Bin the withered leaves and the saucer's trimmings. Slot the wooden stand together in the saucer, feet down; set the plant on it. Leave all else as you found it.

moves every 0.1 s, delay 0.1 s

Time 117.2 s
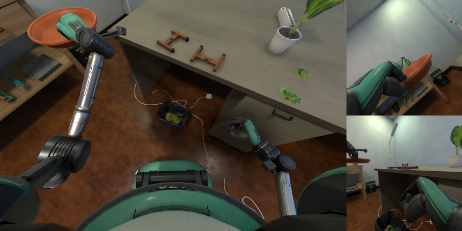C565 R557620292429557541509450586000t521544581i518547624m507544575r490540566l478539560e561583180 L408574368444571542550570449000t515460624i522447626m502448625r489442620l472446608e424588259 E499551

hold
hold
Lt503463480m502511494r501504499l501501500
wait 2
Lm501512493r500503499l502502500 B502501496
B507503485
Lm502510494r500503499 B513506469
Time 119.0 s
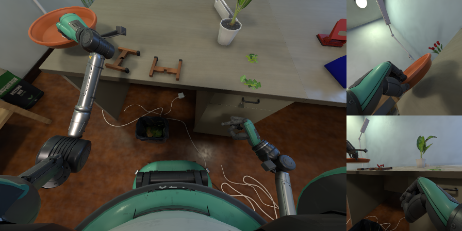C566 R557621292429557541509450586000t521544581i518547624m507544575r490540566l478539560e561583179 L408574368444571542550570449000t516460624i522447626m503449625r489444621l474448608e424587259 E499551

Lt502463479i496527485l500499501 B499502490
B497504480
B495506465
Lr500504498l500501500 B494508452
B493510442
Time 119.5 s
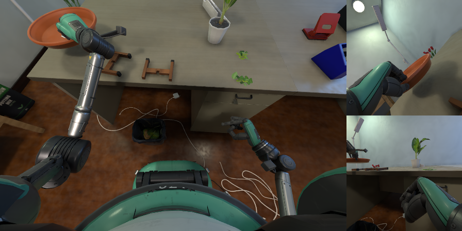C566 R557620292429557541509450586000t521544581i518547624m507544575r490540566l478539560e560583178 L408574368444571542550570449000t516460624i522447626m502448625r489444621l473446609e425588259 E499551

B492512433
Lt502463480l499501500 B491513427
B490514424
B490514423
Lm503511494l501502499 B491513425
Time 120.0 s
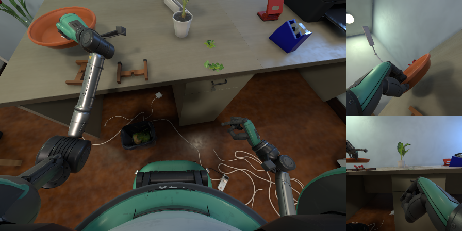C565 R557620292429557541509450586000t521544581i518547624m507544575r490540566l478539560e560583177 L408574368444571542550570449000t516460624i522447626m502448625r488444620l472447609e425588260 E499551

B492512430
Lm501512493 B492511438
Lm499514491l501501500 B493510447
Lm501513492 B495507458
Lt501463479m503511494 B497505471
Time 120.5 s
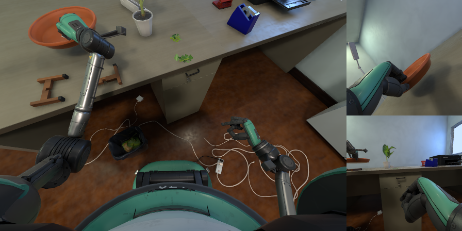C565 R557620292429557541509450586000t521544581i518547624m507544575r490540566l478539560e561583179 L408574369444571542550570449000t516460624i522447626m503448625r488444620l473448609e425588260 E499551

B498502485
hold
Lm500513492l501501499
hold
hold
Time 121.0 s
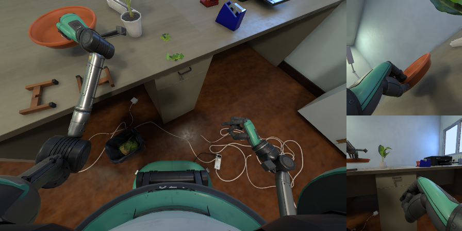C565 R557620292429557541509450586000t521544581i518547624m507544575r490540566l478539560e561583180 L408574368444571542550570449000t516460624i522447626m504448625r488444620l473448609e424588259 E499551

Lm502512493l502500500
hold
hold
Lm498514491l501500500
hold
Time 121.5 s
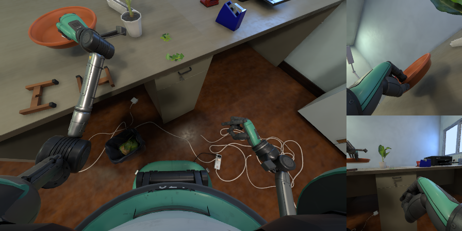C565 R557620292429557541509450586000t521544581i518547624m507544575r490540566l478539560e561583180 L408574368444571542550570449000t516460624i522447626m508448625r488444620l474448609e424588259 E499551

hold
L496503512500502501500m500513492
L491508526501505501500m501512493
L486514540501507502500
L483519546501509502500m497515491
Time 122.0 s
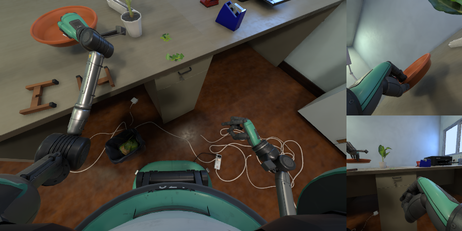C565 R557620292429557541509450586000t521544581i518547624m507544575r490540566l478539560e561583180 L405576376445571545548570447000t516460624i522447626m508448625r488444620l474448609e423585263 E499551

L486524540501508501500
L490529527501506501500
L496528514m499514491
L499523505
L501513500m500513492
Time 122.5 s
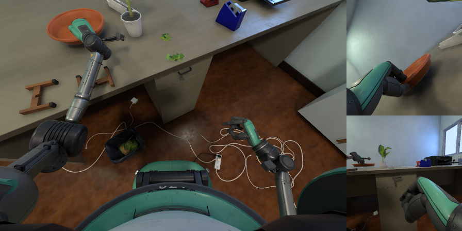C565 R557620292429557541509450586000t521544581i518547624m507544575r490540566l478539560e561583180 L400590391449570550541571443000t516460624i522447626m504448625r488444620l474448609e424581268 E499551

Lm501511494
hold
L500499500
hold
hold
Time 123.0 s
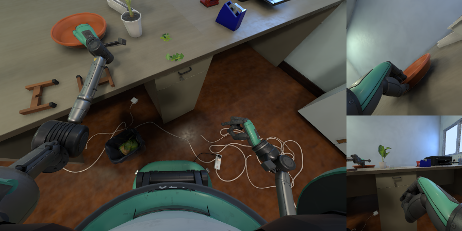C565 R557620292429557541509450586000t521544581i518547624m507544575r490540566l478539560e561583180 L400592391449569551541571443000t515460624i522447626m502448625r488444620l474448609e424581268 E499551

L500501500
L500503500
L500504499
L500504499
L500504500
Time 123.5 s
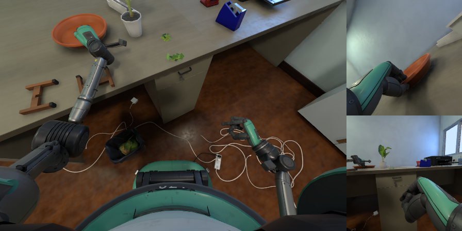C565 R557620292429557541509450586000t521544581i518547624m507544575r490540566l478539560e561583180 L400594391449569551541571443000t515460624i522447626m502448625r488444620l474448609e424581268 E499551

L501504500
L501504500r501505498l499500500
L500504499
L500504499
L500499500
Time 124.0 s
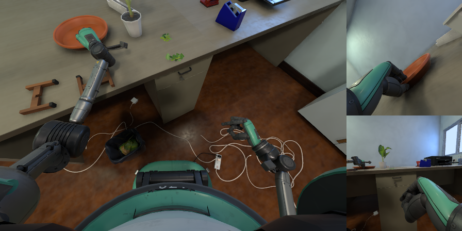C565 R557620292429557541509450586000t521544581i518547624m507544575r490540566l478539560e561583180 L400596391449569551541572444000t515460624i522447626m502448625r488444620l473447609e425582268 E499551

hold
hold
hold
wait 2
L500499500500500500500t500480492i498515494m502506497r500502499
L500498499t500499500i500501500m500501500r500501500
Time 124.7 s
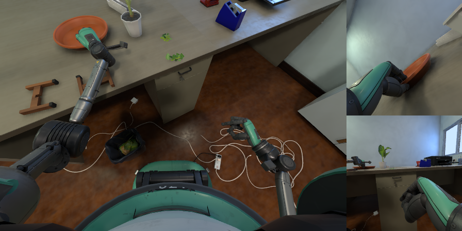C565 R557620292429557541509450586000t521544581i518547624m507544575r490540566l478539560e561583180 L400596391449569550541571443000t515460624i522447626m502448625r488444620l473447609e425581268 E499551

Lt500501500i500499500m500499500r500499500l500499500
L500498500t500501499i500499499m499498499r500498500l500498500
L500498500t500501499i500499499m499498499r500497500l500497500
L500498500t500501500i500498500m499497500r500497500l500496500
Lt500507500i500491500m499491500r500491500l499491500
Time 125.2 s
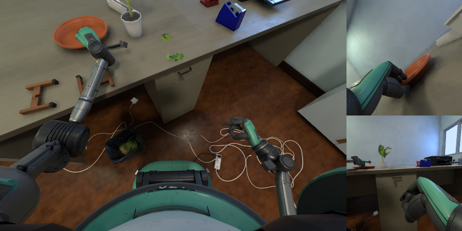C565 R557620292429557541509450586000t521544581i518547624m507544575r490540566l478539560e561583180 L400595391449569550541571443003t515464624i522445626m501446625r488441621l473445609e425581268 E499551

L500498500t500514500i500487500m501489500r500486501l499487500
L500498500t500516500i500486500m502485501l499488501
Lt500509500m501489500r501492501l500489500
Lm502494500r500496500l500493500
Lm501498500r500499500
